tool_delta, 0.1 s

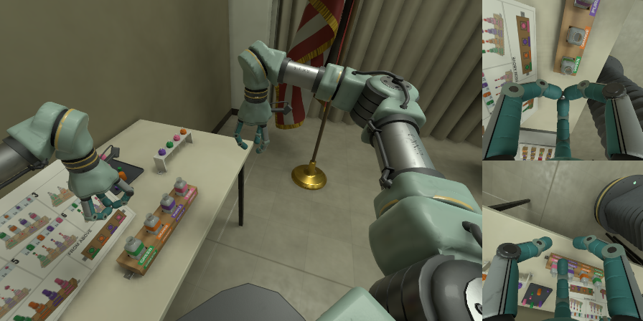R 39 379 529, 0 100 0, -44 0 -90, 35, tips 0 -26 146, 22 13 146, -22 13 146. L -326 438 331, 0 100 -1, 92 0 39, 6, tips 0 11 130, 10 -5 130, -10 -5 130. Base. Camera 663, 0 64 77, 100 0 0

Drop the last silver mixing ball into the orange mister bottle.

R500500500t500500500i501500500m499500500 L534557539500501501494t500492494i486506489m515507488 B500500500
